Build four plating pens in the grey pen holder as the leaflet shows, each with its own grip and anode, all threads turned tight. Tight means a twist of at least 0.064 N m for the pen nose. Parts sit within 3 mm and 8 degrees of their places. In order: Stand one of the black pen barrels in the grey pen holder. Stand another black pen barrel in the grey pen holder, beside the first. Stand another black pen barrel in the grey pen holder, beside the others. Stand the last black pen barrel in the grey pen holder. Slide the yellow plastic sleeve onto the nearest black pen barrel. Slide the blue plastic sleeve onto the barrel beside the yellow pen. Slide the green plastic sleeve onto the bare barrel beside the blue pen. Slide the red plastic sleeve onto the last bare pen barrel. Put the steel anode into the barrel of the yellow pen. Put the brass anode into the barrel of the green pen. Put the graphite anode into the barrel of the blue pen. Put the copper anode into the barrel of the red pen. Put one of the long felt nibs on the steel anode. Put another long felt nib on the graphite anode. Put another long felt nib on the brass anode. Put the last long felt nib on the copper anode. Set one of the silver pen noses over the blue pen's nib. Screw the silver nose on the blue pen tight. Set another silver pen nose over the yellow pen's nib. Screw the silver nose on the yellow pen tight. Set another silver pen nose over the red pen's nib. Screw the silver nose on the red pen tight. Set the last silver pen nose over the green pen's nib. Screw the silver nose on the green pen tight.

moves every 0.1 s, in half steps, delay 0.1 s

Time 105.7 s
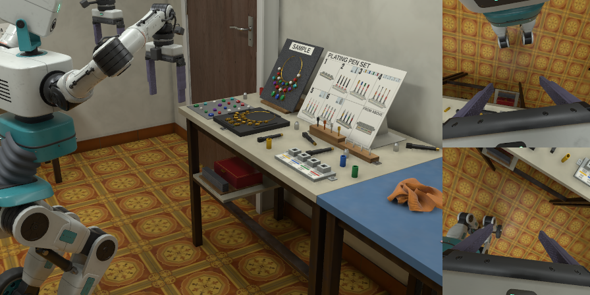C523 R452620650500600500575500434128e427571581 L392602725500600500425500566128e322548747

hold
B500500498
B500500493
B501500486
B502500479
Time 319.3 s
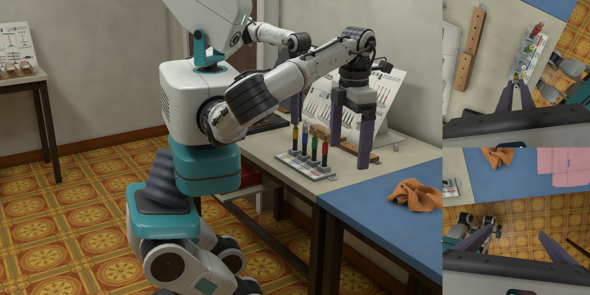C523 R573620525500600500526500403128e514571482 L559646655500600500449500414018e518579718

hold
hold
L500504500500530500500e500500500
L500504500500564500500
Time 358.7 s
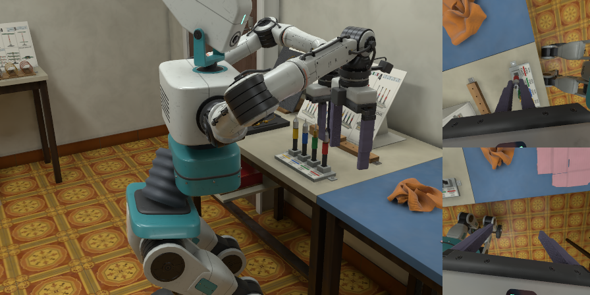C523 R573620525500600500526500403128e514571482 L578647621501600500404501474018e537575684

L500504500500602502500
L500504500500602500500
L500504500500604500500
L500504500500604502500
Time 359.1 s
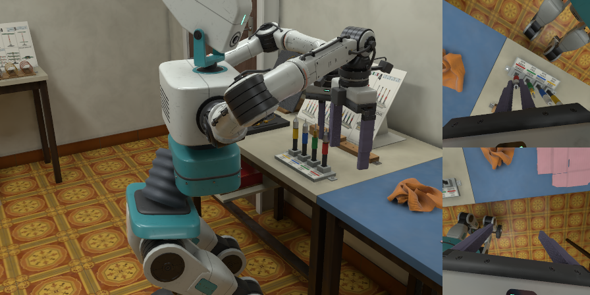C523 R573620525500600500526500403128e514571482 L578647621501600500412500548018e539580685

L500504500500604502500
L498504500500602500500e505514503
L498504500500602500500
L500504500500604502500
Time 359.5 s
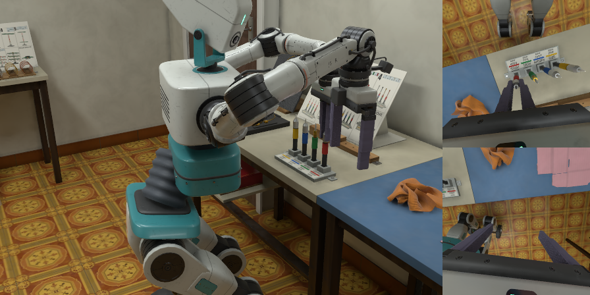C523 R573620525500600500526500403128e514571482 L578647621501600500480500598018e540584686

L500504500500602502500
L500504500500590500500
L498504500500574500510
L500504500500544500509
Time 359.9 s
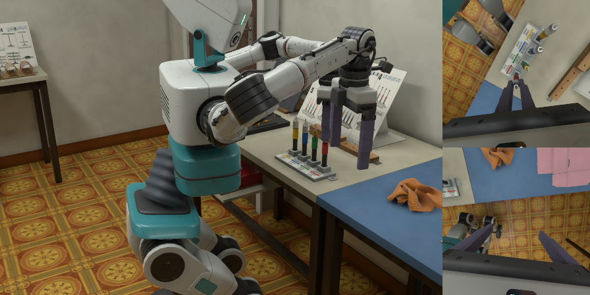C523 R573620525500600500526500403128e514571482 L578647621500600500543500590018e541587686

hold
hold
hold
hold
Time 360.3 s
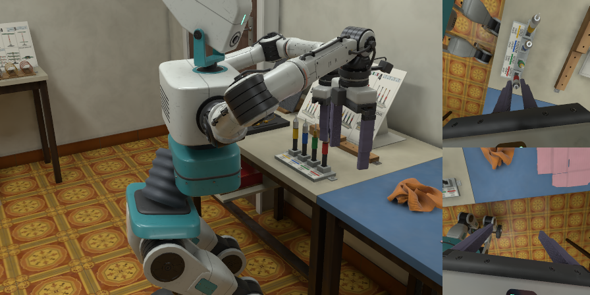C523 R573620525500600500526500403128e514571482 L579647621500600500559500581027e542588686

L498500500500496500500
L498500500500468500500e498488498
L500500500500438500500
L500498500500414500500
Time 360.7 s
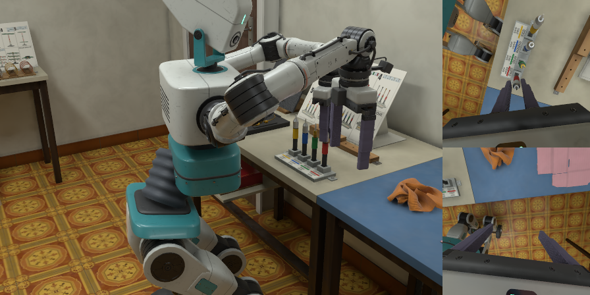C523 R573620525500600500526500403128e514571482 L578648621500600500551500586027e541587686

L500500500500398500500
L500500500500392500500
L500500500500392500500
L500500500500392500500e494478497
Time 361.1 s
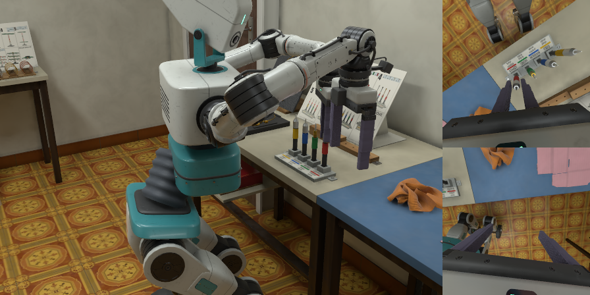C523 R573620525500600500526500403128e514571482 L578647621500600500481500598027e541584686

L500500500500392500500
L502498500500392500500
L500500500498394500500
L500500500498394500500
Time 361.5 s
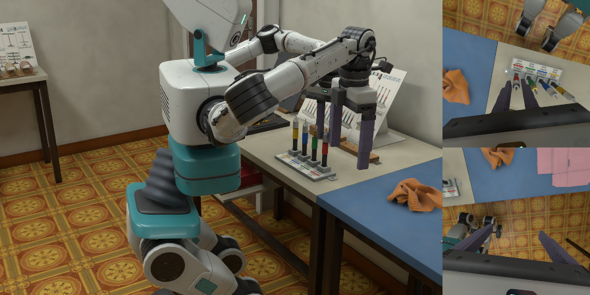C523 R573620525500600500526500403128e514570482 L578647621500600501415500553027e539580685

L500500502500392500500e489474495
L500500500500392500500
L500500500500392500500
L500500500500392500500
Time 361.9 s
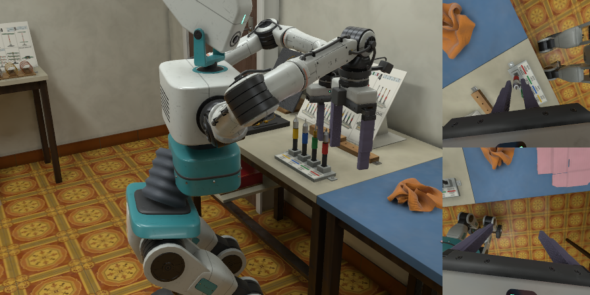C523 R573620525500600500526500403128e514571482 L578647621500600500403500475027e537575684

L500500500500392500500
L500500500500392500500e488472488
L500500500500392500500
L500500500500392500500
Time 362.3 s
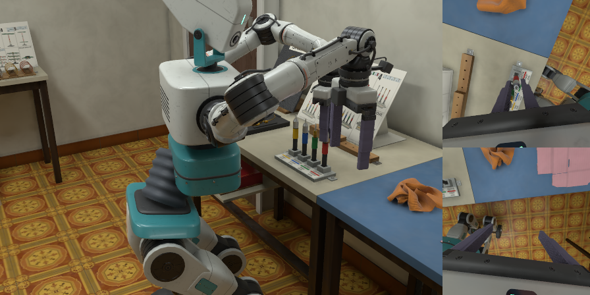C523 R573620525500600500526500403128e514570482 L578648621500600500452500412027e535570682

L500500500500392500500
L500500500502392500500
L500500500502394500500
L500500500500394500500e483470478
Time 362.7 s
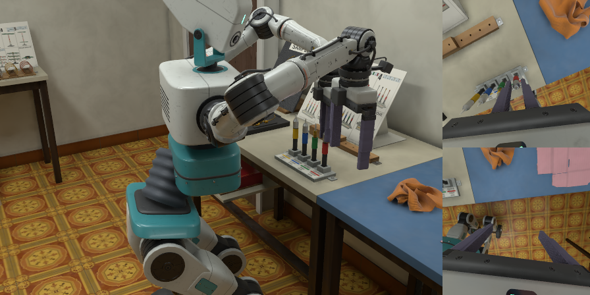C523 R573620525500600500526500403128e514570482 L578648621500600500532500405027e533565679

L500498500500392500500
L500498500500392500500
L500500500500394498500
L500500500500406500500
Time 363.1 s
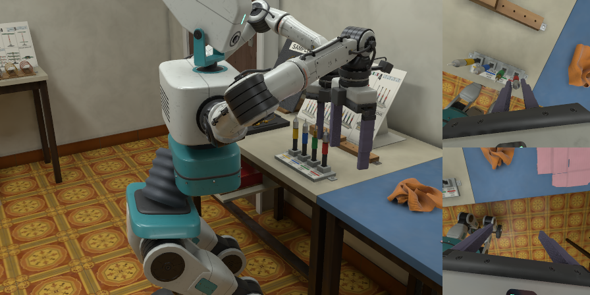C523 R573620525500600500526500403128e514570482 L578647621500600500591500458027e529559674

L500500500500424500500
L500500500500456500500
hold
hold
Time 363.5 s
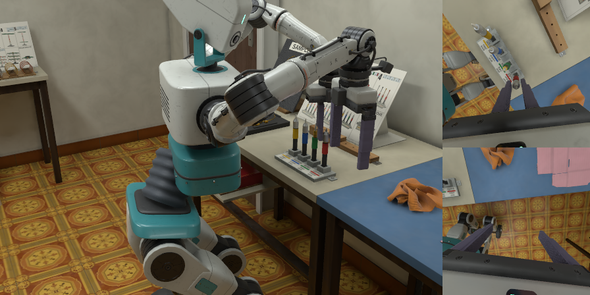C523 R573620525500600500526500403128e514570482 L578647621500600500599500513027e526555670

L500500500500500500473
hold
hold
hold
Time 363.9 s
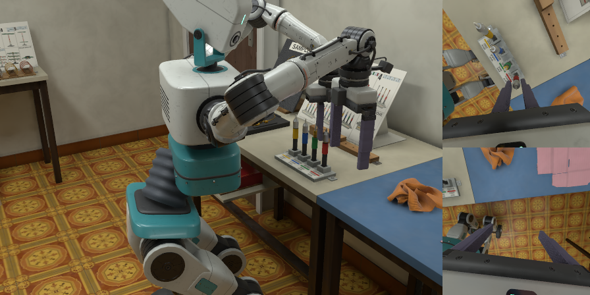C523 R573620525500600500526500403128e514570482 L578647621500600500599500514022e526555670

hold
hold
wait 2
L500502500500530500500
L500502500500564500500
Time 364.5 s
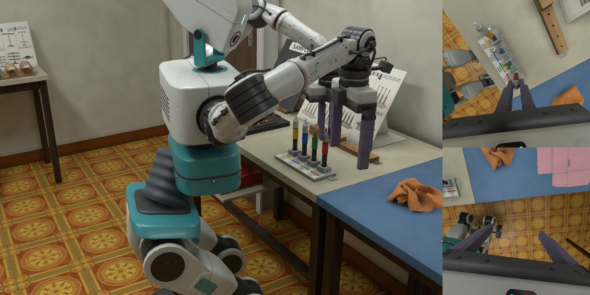C523 R573620525500600500526500403128e514570482 L578647621500600500599500513018e526555670

L500502500500586500500
L500502500500598500500
L500502500500602500500
L500502500500602500500
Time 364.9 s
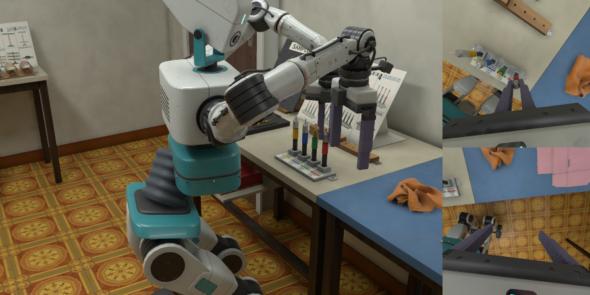C523 R573620525500600500526500403128e514571482 L578647621500600500589500455018e530560674

L500502500500604500500
L500502500500604500500e512522514
L500502500500602500500
L500500500500602500500
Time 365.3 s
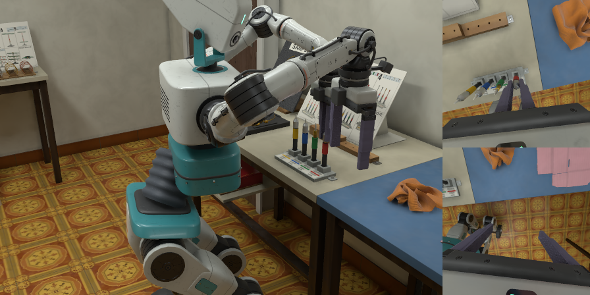C523 R573620525500600500526500403128e514571482 L578647621500600500522500403018e533566679

L500502500500604500500
L500502500500604500500
L500500500500604500500
L500500500500604500500e509520509
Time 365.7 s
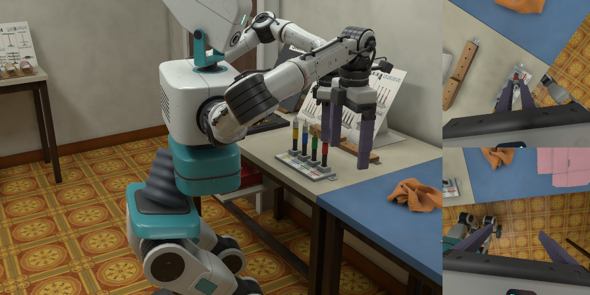C523 R573620525500600500526500403128e514571482 L578647621500600500456500410018e536571682

L500502500500604500500
L500502500500604500500
L500500500500602500500
L500500500500602502500
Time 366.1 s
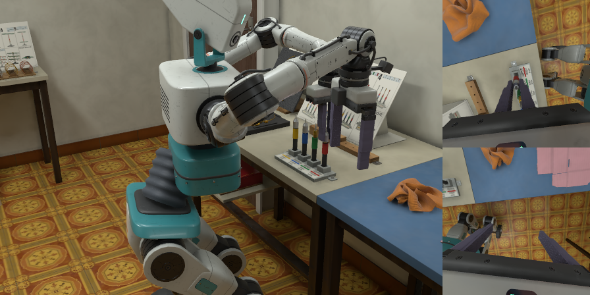C523 R573620525500600500526500403128e514570482 L578647621500600500405500469018e538576684

L500502500500604502500e506516501
L500502500500604500500
L500500500500604500500
L500500500500604500500
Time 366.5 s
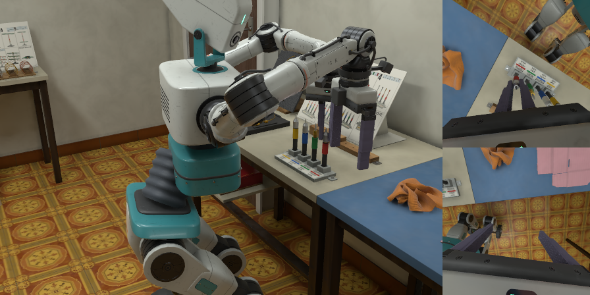C523 R573620525500600500526500403128e514571482 L578648621500600500415500553018e539581685

L500502500500602500500
L500502500500602500500
L500500498500604500500
L500500500502602500500e504510497
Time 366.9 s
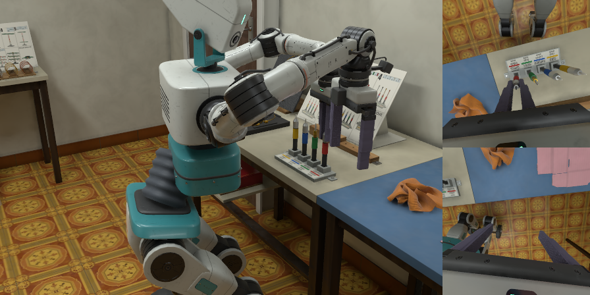C523 R573620525500600500526500403128e514571482 L578648621500600500468500595018e540584686

L500500500502590500500
L500500500500574500510
L500502500500544500508
hold
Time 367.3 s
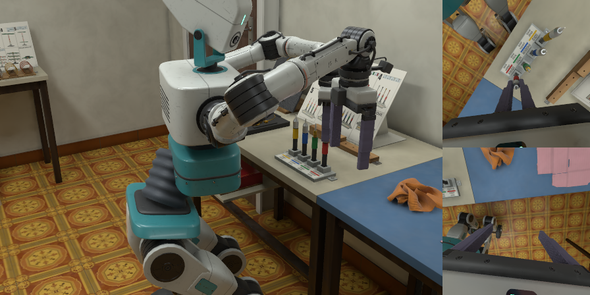C523 R573620525500600500526500403128e514571482 L578648621500600500534500594018e541587686

hold
hold
L500500500
L500498500500494500500
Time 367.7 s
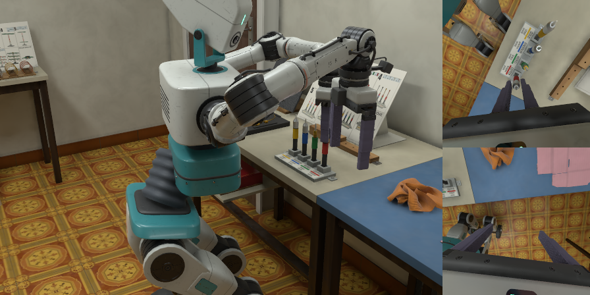C523 R573620525500600500526500403128e514571482 L578648621500600500540500592026e541587686

L500498500500468500500
L500500500500438500500
L500500500500414500500
L500500500500400500500e494480499
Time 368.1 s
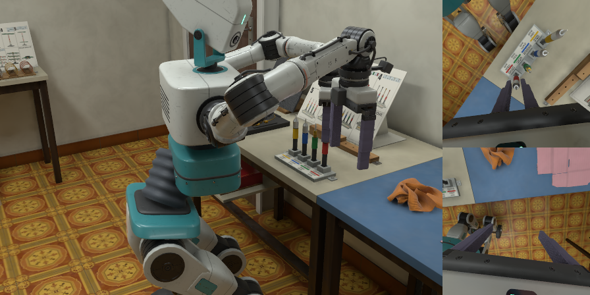C523 R573620525500600500526500403128e514571482 L578648621500600500517500599026e541586686

L500500500500394500500
L500500500498392500500
L500500500498392500500
L500500500500392500500
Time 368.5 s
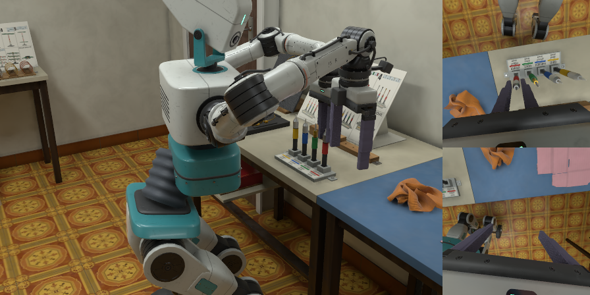C523 R573620525500600500526500403128e514571482 L578648621500600500443500582026e540583685

L500500500500392500500e493476493
L500500500500392500500
L500500500500392500500
L500500500500392500500
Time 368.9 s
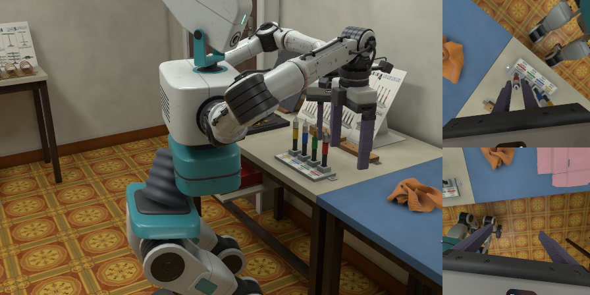C523 R573620525500600500526500403128e514571482 L578648621500600500400500504026e538577684

L500500500500392500500
L500498498498392498500e489474493
L500500500500392498500
L500500500500392500500
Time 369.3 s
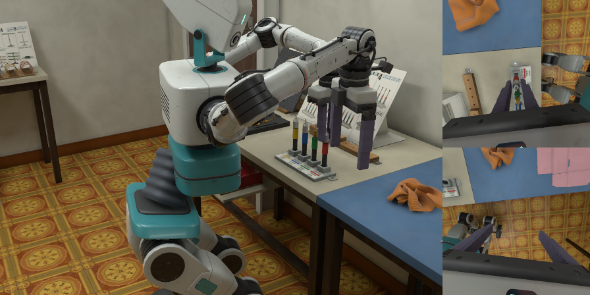C523 R573620525500600500526500403128e514571482 L578648621500600500422500437026e537574683

L500500500500392500500
L500500500500392500500
L500500500500392500500e486470484
L500500500500392500500
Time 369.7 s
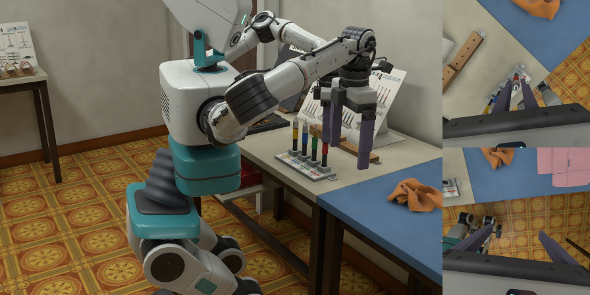C523 R573620525500600500526500403128e514571482 L578648621500600500493500400026e535569681

L500498500500394500500
L500500500500394500500
L500500500500392500500
L500500500500392500500
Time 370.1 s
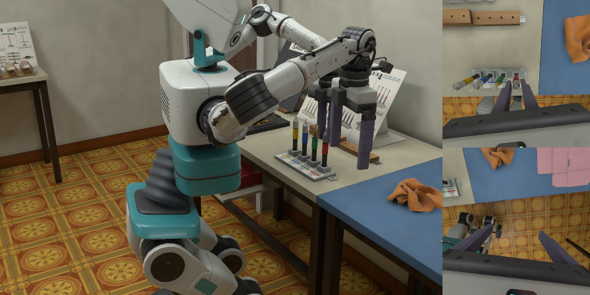C523 R573620525500600500526500403128e514571482 L578648621500600500568500426026e531563677

L500500500500392500500
L500500500500394500500e479472469
L500500500500406500500
L500498500500424500500
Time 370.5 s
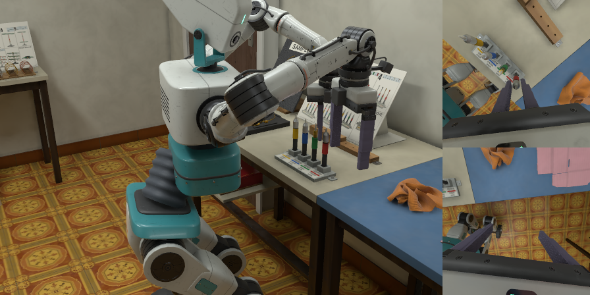C523 R573620525500600500526500403128e514571482 L578648621500600500600500499026e528557671

L500500500500456500500
hold
hold
L498500500500500500474
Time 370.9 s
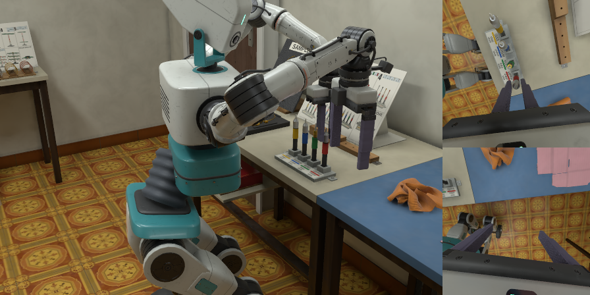C523 R573620525500600500526500403128e514571482 L579648621500600500594500535026e526555668

hold
hold
hold
hold
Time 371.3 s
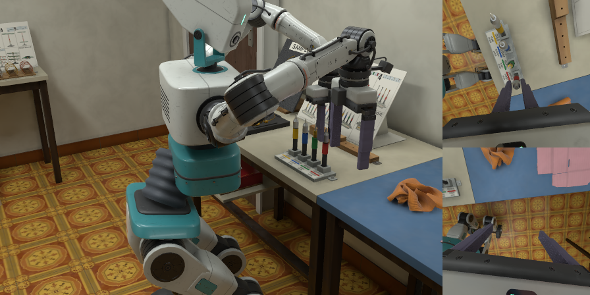C523 R573620525500600500526500403128e514571482 L578648621500600500594500535019e526555668

hold
hold
hold
L500500500500532500500
L500500500500566500500
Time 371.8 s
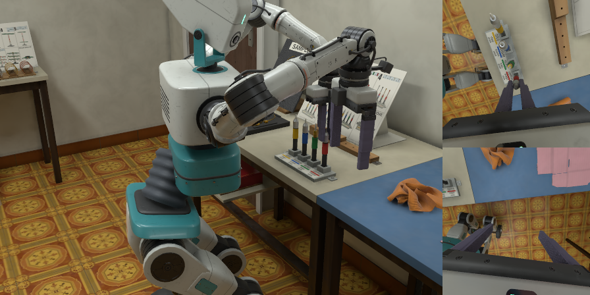C523 R573620525500600500526500403128e514571482 L578648621500600500595500532018e526555668

L500500500500588500500
L500500500500600500500
L500500500500606500500
L500500500500608500500
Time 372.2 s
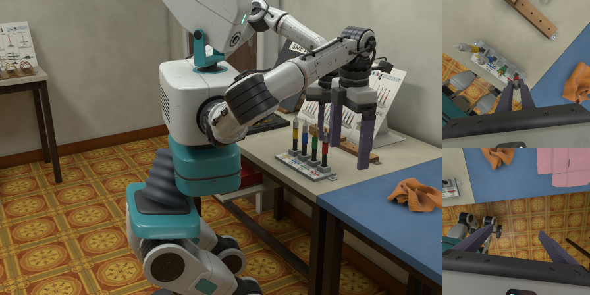C523 R573620525500600500526500403128e514571482 L578648621500600500593500464018e529559673

L500500500500608500500
L502500500500606500500
L500500500500606500500
L500500500500606500500e510520515
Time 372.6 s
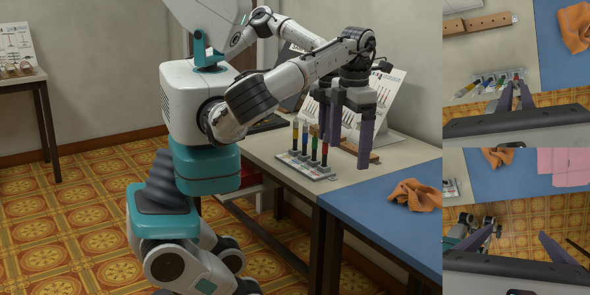C523 R573620525500600500526500403128e514571482 L578648621500600500529500404018e533567679

L500500500500608500500
L500500500500608500500
L500500500500608500500
L500500500500606500500
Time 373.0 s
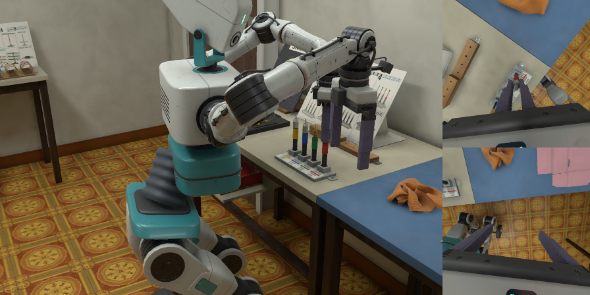C523 R573620525500600500526500403128e514571482 L578648621500600500459500409018e535570682

L500500500500606500500
L500500500500608500500e509520507
L500500500500608502500
L500500500500608502500
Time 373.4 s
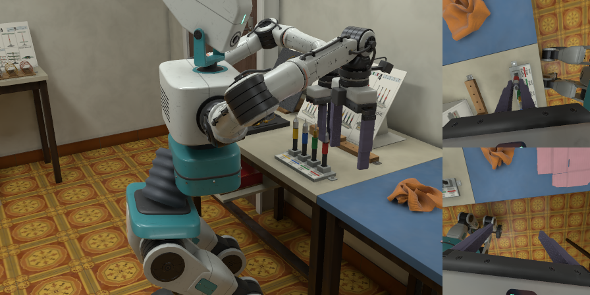C523 R573620525500600500526500403128e514571482 L578648621500600500405500467018e537576684

L500502500500606500500
L500502500500606500500
L500500500500608500500e505514503
L500500500500608500500
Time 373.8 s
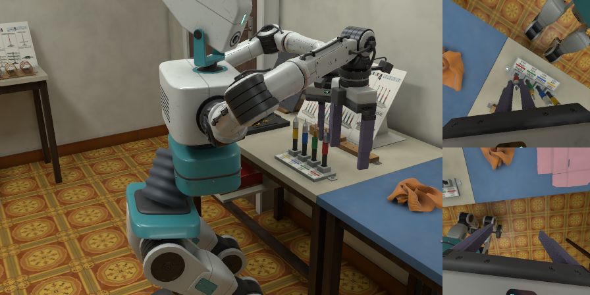C523 R573620525500600500526500403128e514571482 L578648621500600500411500546018e539581685

L500500500500608500500
L500500500500608500500
L500500500502606500500
L500500500502604500500
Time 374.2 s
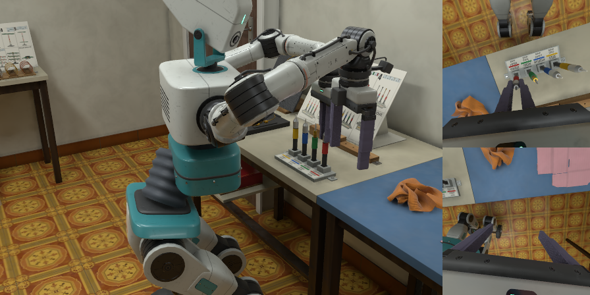C523 R573620525500600500526500403128e514571482 L578648621500600500482500598018e541585686

L500500500502594500500
L500500500500578500510
L500500500500546500508e500500500
hold
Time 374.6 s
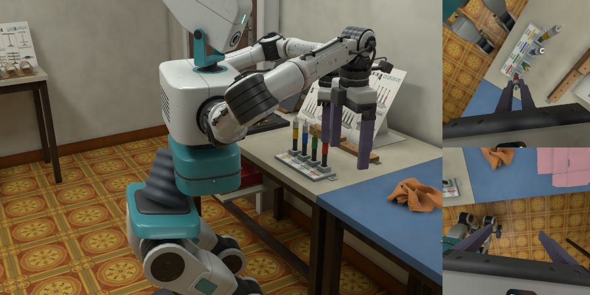C523 R573620525500600500526500403128e514571482 L578648621500600499536500593018e542588686

hold
L500500500500494500500
L500500500500468500500
L500500500500438500500
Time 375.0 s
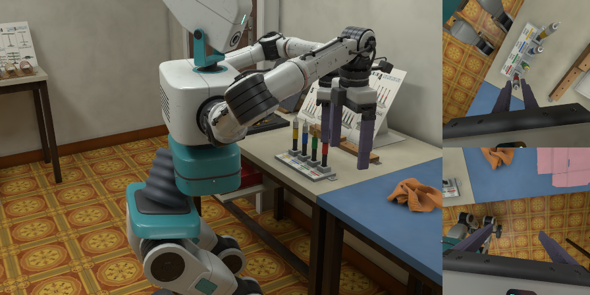C523 R573620525500600500526500403128e514570482 L578648621500600500534500594026e541587686

L500500500500414500500
L500500500500398500500
L500500500500392500500
L500500498500392500500e493478495
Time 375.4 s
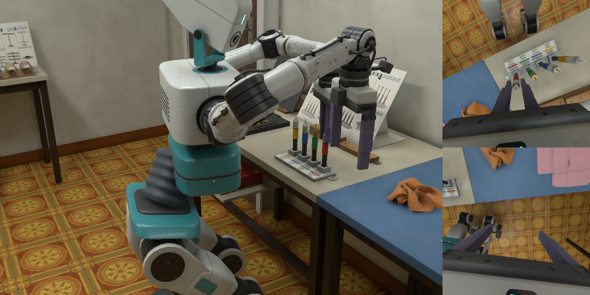C523 R573620525500600500526500403128e514571482 L578648621500600500467500594026e541585686

L500500500500392500500
L500500500500392500500
L500500500498392500500
L500500500498392500500
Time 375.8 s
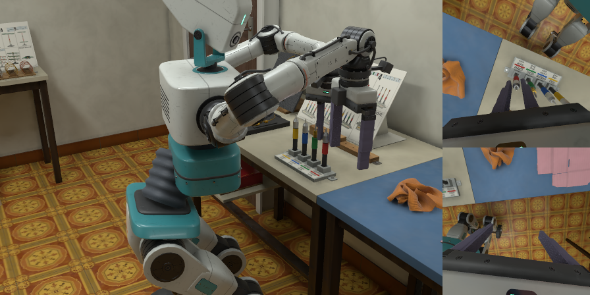C523 R573620525500600500526500403128e514571482 L578648621500600500409500541026e540581685

L500498500500392500500e491474495
L500500500500392500500
L500500500500392500500
L500500500500392500500
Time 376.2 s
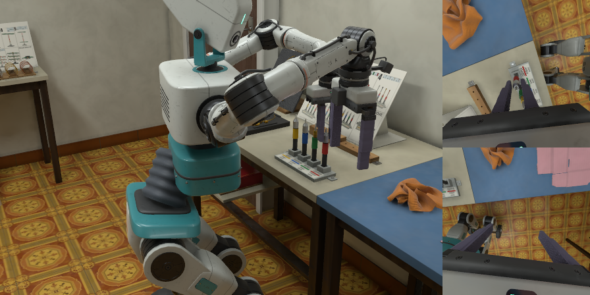C523 R573620525500600500526500403128e514570482 L578648621500600500408500461026e538576684

L500500500500392500500
L500500500500394500500e486472490
L500500500500394500500
L500498500500392498500
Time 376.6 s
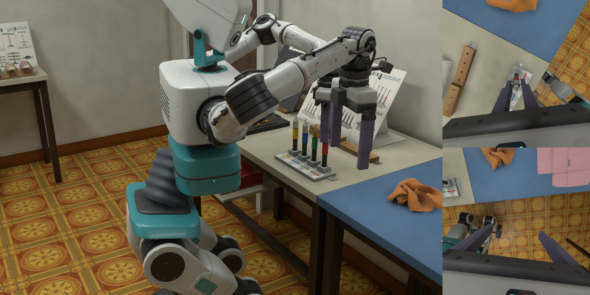C523 R573620525500600500526500403128e514571482 L578648621500600500475500403026e535570681

L500498500500392500500
L498500500500392500500
L500500500500392500500
L500500500500392500500e483470478
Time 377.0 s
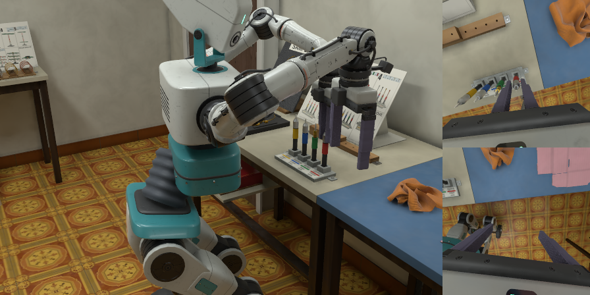C523 R573620525500600500526500403128e514571482 L578648621500600500545500411026e533566679

L500500500500392500500
L500500500500392500500
L500500500500394500500
L500500500500396500500
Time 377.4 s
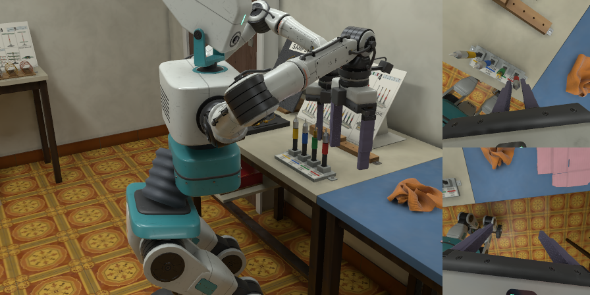C523 R573620525500600500526500403128e514571482 L578648621500600500596500472026e530560675

L500500500500406500500
L500500500500422500500
L500500500500456500500
L500500500500486500500
